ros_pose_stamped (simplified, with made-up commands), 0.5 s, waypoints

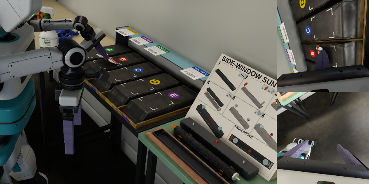R 365 -352 1151, 0 0 -100, 0 -100 0, 128. L 393 576 980, 48 31 -82, -67 -47 -57, 0. Base. Camera 509 -1173 1780, 4 87 -50, 100 0 7
right_pose: {position: {x: 0.3654, y: -0.3524, z: 1.1510}, orientation: {x: -1.000, y: 0.000, z: 0.000, w: 0.000}}
right_gripper: {position: 0.1280}
left_pose: {position: {x: 0.3933, y: 0.5759, z: 0.9803}, orientation: {x: -0.844, y: 0.443, z: -0.149, w: 0.262}}
left_gripper: {position: 0.0000}
base: {forward: 0.0000, left: 0.0000, turn_left: 0.000}

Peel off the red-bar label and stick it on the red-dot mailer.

right_pose: {position: {x: 0.3656, y: -0.3524, z: 1.1510}, orientation: {x: -1.000, y: 0.000, z: 0.000, w: 0.001}}
left_pose: {position: {x: 0.3861, y: 0.5714, z: 0.9429}, orientation: {x: -0.845, y: 0.444, z: -0.148, w: 0.261}}
left_gripper: {position: 0.0003}
